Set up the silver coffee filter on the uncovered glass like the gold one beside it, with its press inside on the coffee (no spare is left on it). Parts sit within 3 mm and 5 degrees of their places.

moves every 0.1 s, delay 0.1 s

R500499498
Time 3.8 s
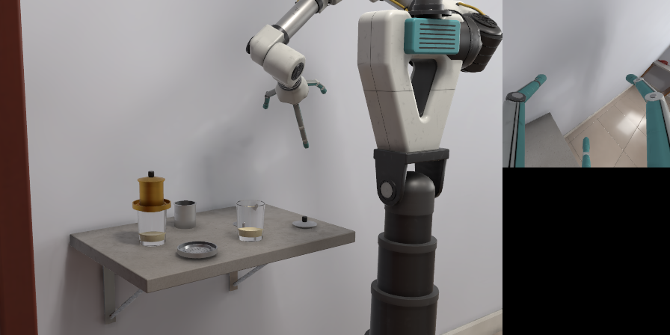C510 R533542687518548586593519469175t500404700i583548700m417548700e568447669

R497501494499499500500t500506500i495497500m505497500
R492505486498498500500t500512500i490494500m510494500
R484509474495496499500t500512500i490494500m510494500e484500486
R476514462492494498500t500511500i491495500m509495500e478498478
R470515453489491497500t500511500i490495500m510495500e477501478
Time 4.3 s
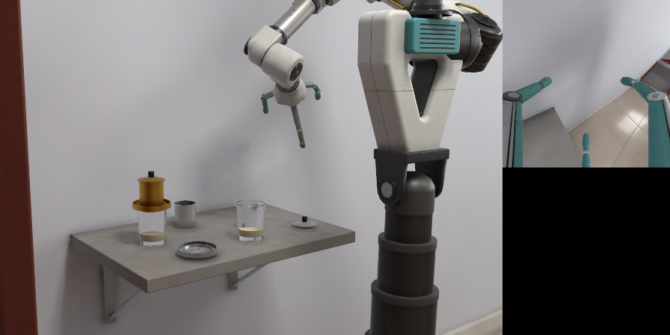C510 R530544682516551584594517472154t500417700i572542700m428542700e566447668

R468516447487489497500t500511500i490495500m509495500
R467516446485488497500t500511500i491495500m509495500
R466516445484487497500t500511500i491494500m509494500
R466515446483487497500t500511500i491494500m509494500
R466515446482486497500t500511500i490494500m510494500e489522503
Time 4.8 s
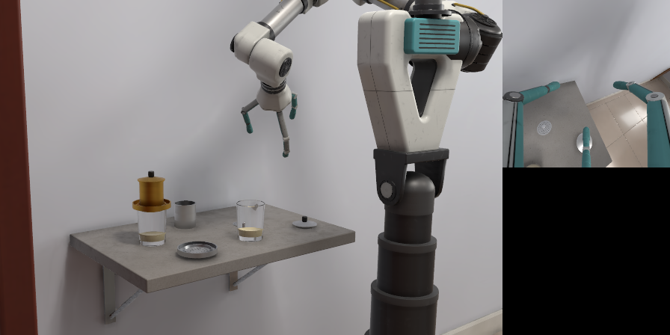C510 R515553659506567574599508485119t500435700i558533700m442533700e556450660

R469514451483486497500t500501500i498499500m502499500e491523505
R473513457484487497500t500511499i486492499m514492499
R478510466488490498500t500502500i498499500m502499500
R484507474491493499500t500504500i495497500m505497500
R491505484494496499500t500497500i503502500m497502500
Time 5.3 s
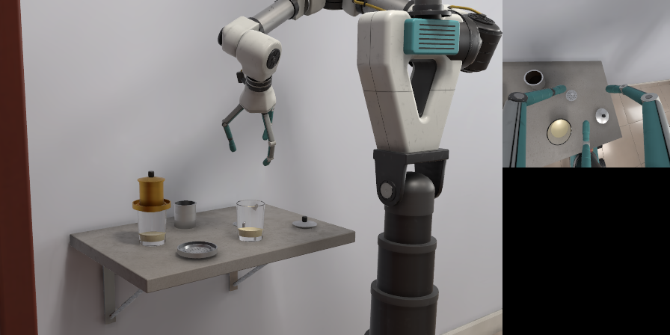C510 R503559640498581558600502501091t500447699i545526699m455526699e552458661

R495502492t500499500
R498500497499499500500
hold
hold
hold
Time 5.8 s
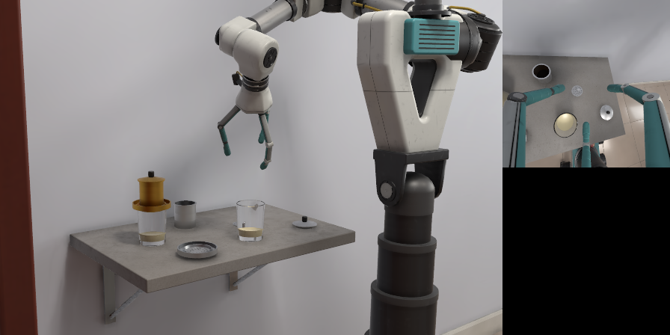C510 R500561636496584554600501505098t500444700i548527699m452527699e551460661

hold
R501499499
hold
hold
R500499498
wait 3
R496504493498499500500
R491509485497497499500
R484517474493495498500
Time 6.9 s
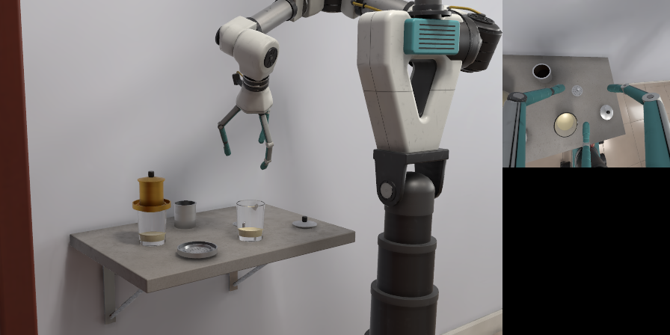C510 R500561636496585553600501505098t500444700i548527699m452527699e551460660

R478523464490492498500
R473527458487490498500
R471529455485487497500
R471529454484486497500
R471528454483486497500
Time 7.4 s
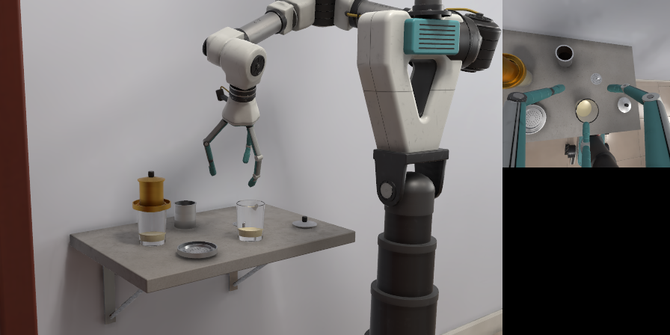C510 R490572620494592539599499517098t500444700i548527699m452527699e544471657

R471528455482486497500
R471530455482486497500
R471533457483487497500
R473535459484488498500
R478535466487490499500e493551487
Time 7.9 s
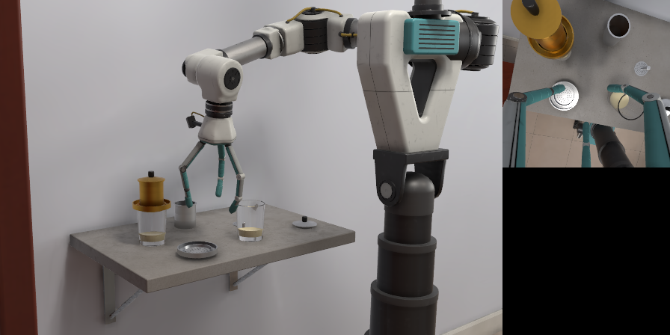C510 R479584601494599515593500536098t500444700i548527699m452527699e539488653

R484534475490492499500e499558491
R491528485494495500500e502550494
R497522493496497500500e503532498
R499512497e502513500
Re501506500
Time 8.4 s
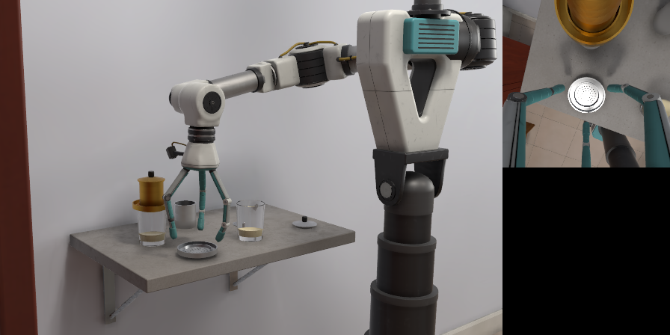C510 R470600588496600498588504547098t500444700i548527699m452528699e537509649

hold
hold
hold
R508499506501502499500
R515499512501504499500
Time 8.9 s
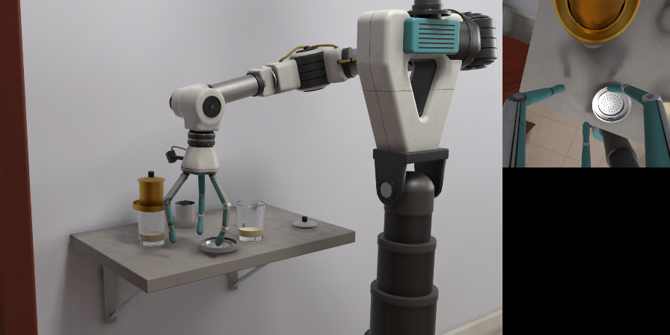C510 R470601588496600497588505547098t500444700i548527699m452528699e538510649

R522499519502506498500
R526499522502507497500
R523499519501506497500
R518499514501505497500
R511499508
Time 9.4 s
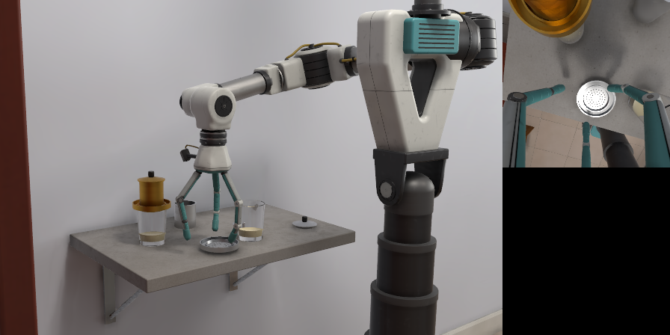C510 R479601595498600500591502540098t500444700i548527699m452528699e542509656

hold
hold
hold
hold
R501507500
R502514500
